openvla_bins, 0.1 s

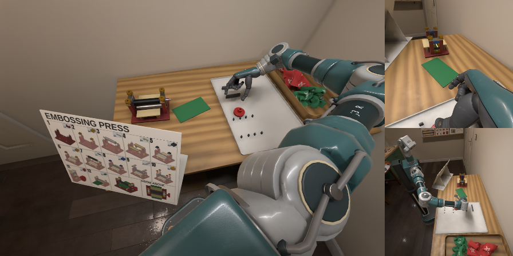R 197 -154 655, -27 86 44, -88 -40 26, 44, tips 15 6 125, 15 88 126, 6 43 74, -10 40 66, -21 39 59. Base. Head -36 58. Camera 1379, 0 -53 -85

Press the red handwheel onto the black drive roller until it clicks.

137 136 132 124 116 113 117 128 128 128 128 128 128 128 128 128 128 128 128 128 128 128 128 128 128 128 128
